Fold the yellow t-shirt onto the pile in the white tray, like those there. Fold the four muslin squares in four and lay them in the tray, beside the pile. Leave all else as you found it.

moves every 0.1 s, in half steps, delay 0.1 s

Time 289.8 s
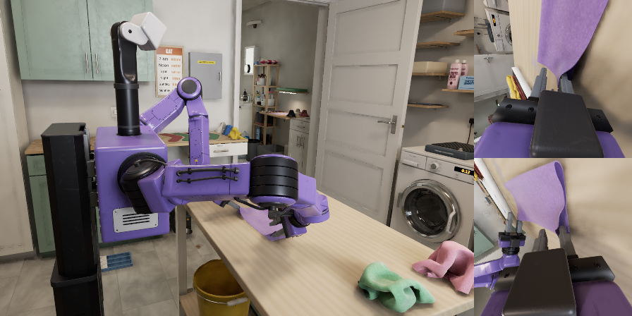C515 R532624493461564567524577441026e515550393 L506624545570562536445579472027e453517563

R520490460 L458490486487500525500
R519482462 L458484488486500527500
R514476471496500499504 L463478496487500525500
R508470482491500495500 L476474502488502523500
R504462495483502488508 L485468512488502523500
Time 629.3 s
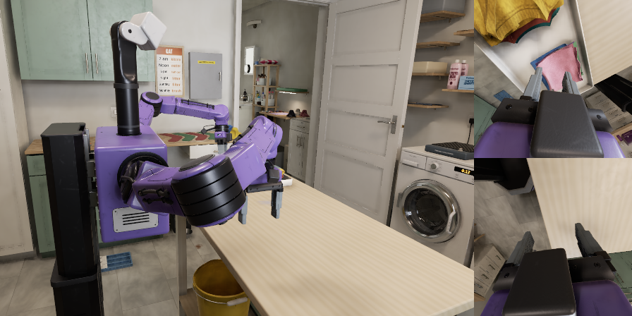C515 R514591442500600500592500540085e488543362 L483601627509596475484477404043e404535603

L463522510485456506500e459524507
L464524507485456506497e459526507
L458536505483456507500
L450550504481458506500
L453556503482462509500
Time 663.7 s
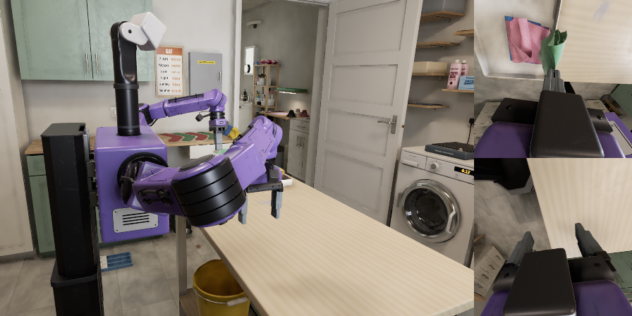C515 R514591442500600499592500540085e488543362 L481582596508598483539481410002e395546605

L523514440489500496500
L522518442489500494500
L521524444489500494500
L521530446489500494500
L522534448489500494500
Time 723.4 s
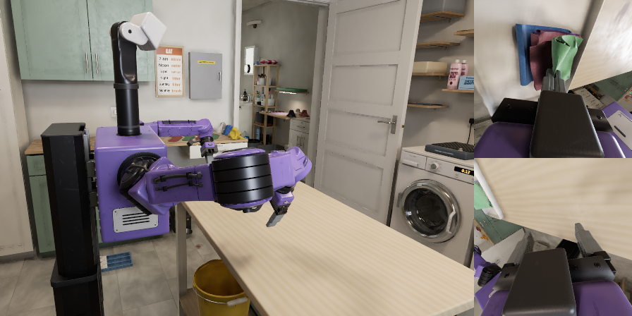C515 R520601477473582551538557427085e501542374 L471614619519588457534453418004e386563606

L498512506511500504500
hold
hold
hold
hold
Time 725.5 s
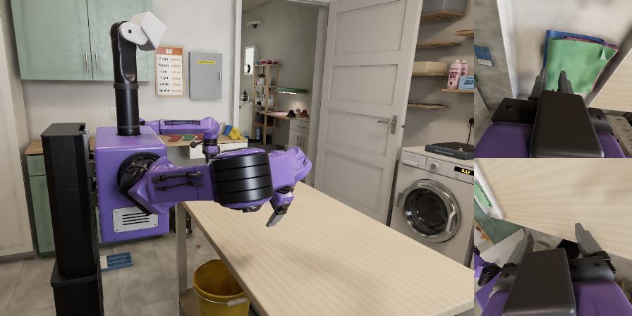C515 R520601477473582551538557427085e501542374 L471613623500600500539500408026e389559606

L569482439
L564496444
L552504454
L540506465e538482500
L524506479e527494501
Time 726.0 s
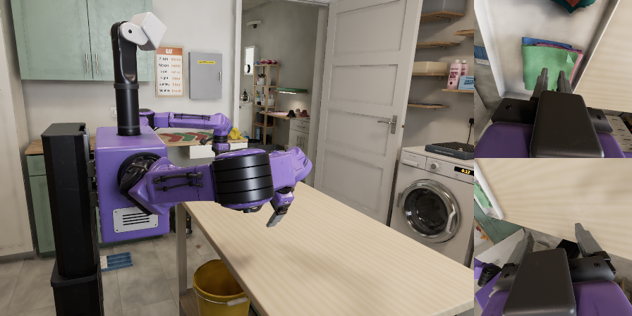C515 R520602477473582551538557427085e501542374 L482609613500600501540501408022e399551607

hold
hold
hold
hold
L498504499500494500496
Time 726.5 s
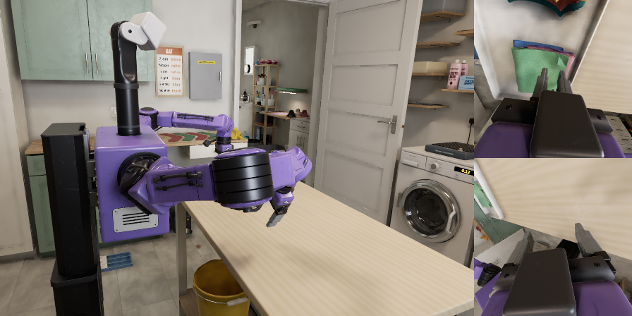C515 R520601477473582551538557427085e501542374 L485610610500600500540500408022e402550607

L498508499500486500492
L496514501500474500500
L494518500500468500496
L492520499500462500500
L492520497500460500500
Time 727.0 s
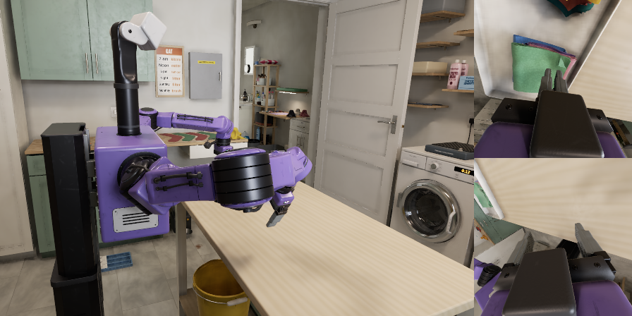C515 R520601477473582551538557427085e501542374 L484612610500600500552500415010e401551607

L494520498500460500500
L494520498498460499491
L496518499499458497500
L496518499501458498500
L498520499500458500500
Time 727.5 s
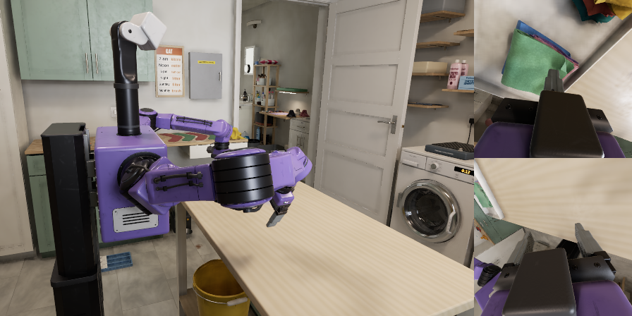C515 R520601477473582551538557427085e501542374 L483616610500600500574500433000e400551607

L501526498500460500500
L503526497500462500500
L508522496500464500500
L515516493500474500500
L527508490e530492500
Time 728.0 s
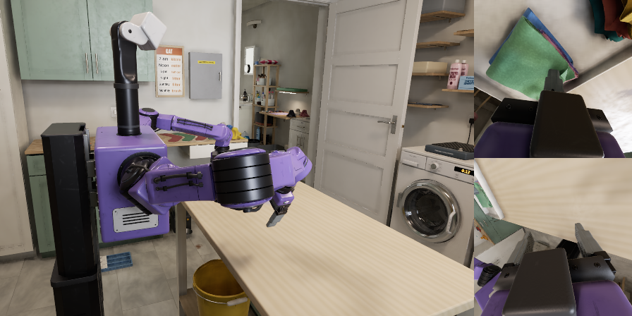C515 R520601477473582551538557427085e501542374 L484621609500600500590500457000e402551607

L532504486
L537502483
L535502484
L530502487
L522504491
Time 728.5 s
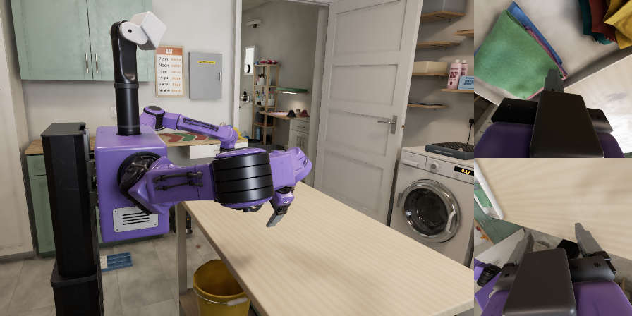C515 R520602477473582551538557427085e501542374 L491622607500600500591500459000e409548607

L515506494
L510506497
hold
hold
hold
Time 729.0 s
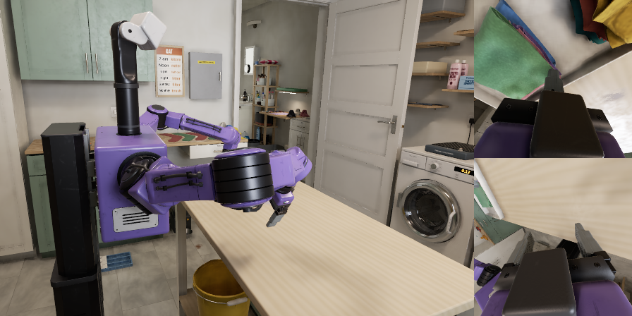C515 R520601477473582551538557427085e501542374 L493623606500600500591500459000e412548606

hold
L498504499
L499510497
L499512497
L498512499
hold
L500504500
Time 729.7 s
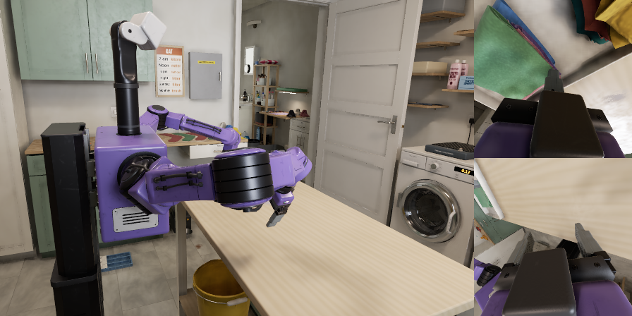C515 R520601477473582551538557427085e501542374 L493625606500600500591500459000e412548606

hold
hold
L500482500
L497462501501502498514
L491442501503510497512
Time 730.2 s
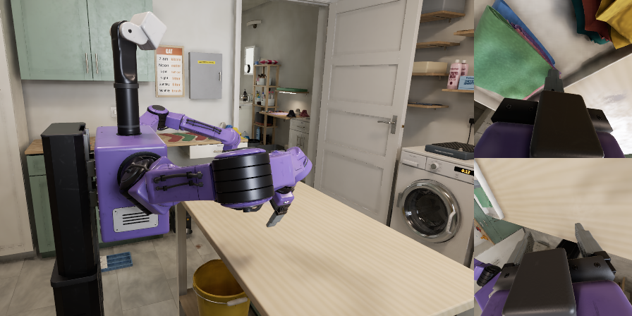C515 R520602477473582551538557427085e501542374 L493624606500600500591500459000e412548606

L483430500504518495528
L470424500504528493500
L455422502505534491528e425524504
L439420500507538492500e415540502
L429420499507540492513
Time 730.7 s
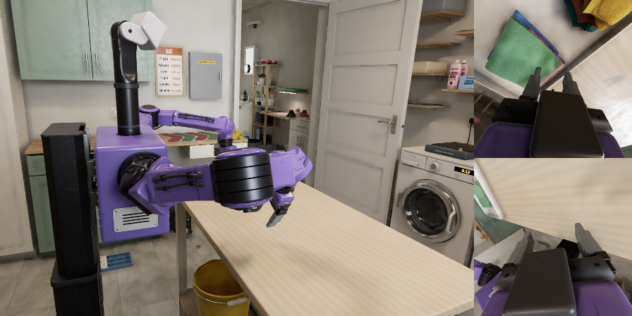C515 R520602477473582551538557427085e501542374 L488610606505600502583497445045e403548607

L427424496510540491500
L428432494510540489510
L430438493513538487500
L429444491515538488511
L426448487515536488500
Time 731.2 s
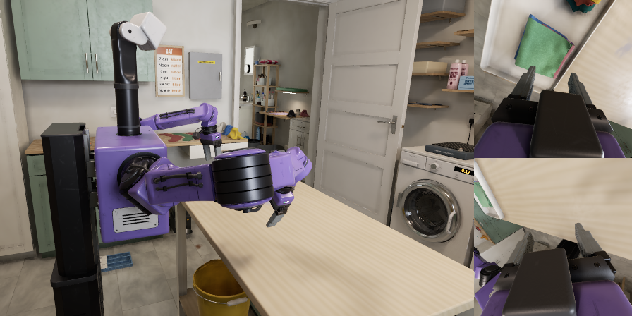C515 R520601477473582551538557427085e501542374 L474595605515599507565495424079e386561606

L424450487517536489508
L427456485515532488500
L433462485514528490504
L445472487511524493500
L459480490508518494500e469528479
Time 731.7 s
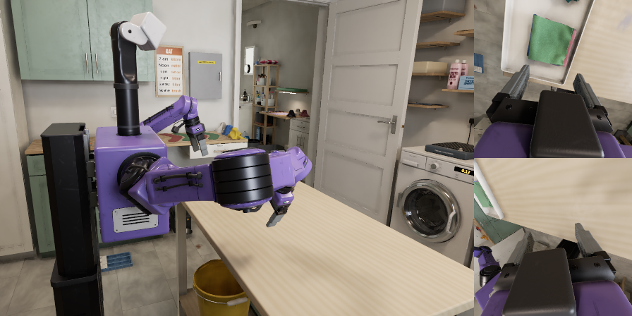C515 R520601477473582551538557427085e501542374 L459586602526596512546499411091e375577600

L475488493e479512487
L486494497
hold
hold
hold
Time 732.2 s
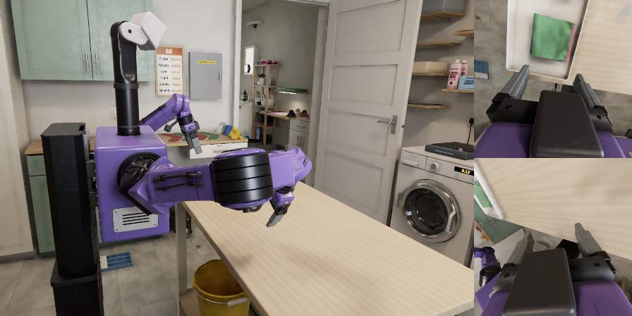C515 R520601477473582551538557427085e501542374 L455584601529595513540500408091e371581598

hold
hold
hold
hold
hold
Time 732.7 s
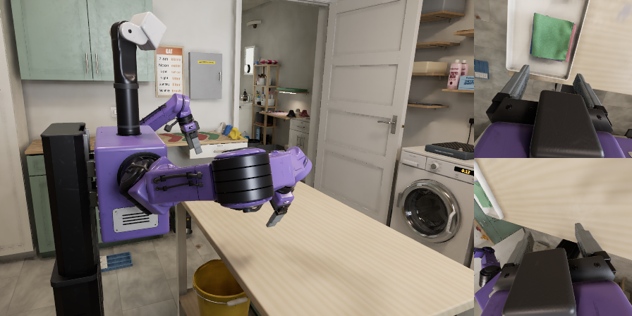C515 R520601477473582551538557427085e501542374 L455584601529595513540500409091e371581598

hold
hold
hold
hold
hold
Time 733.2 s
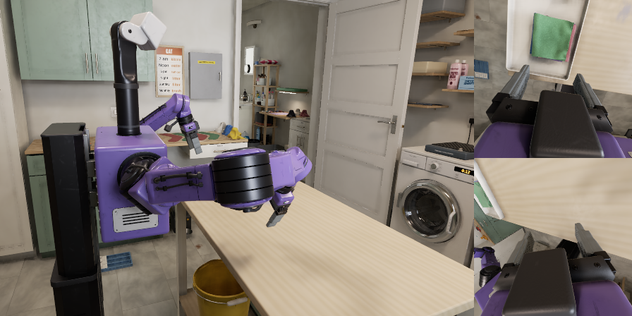C515 R520601477473582551538557427085e501542374 L455584601529595513540500409091e371581598

done
